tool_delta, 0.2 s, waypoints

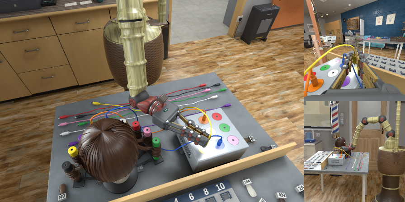R 154 510 303, 78 2 -62, -62 -1 -78, 12. Base. Camera 674, -2 74 68, 100 2 0

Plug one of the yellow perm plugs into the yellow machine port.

R492501500500499500488 B500500500
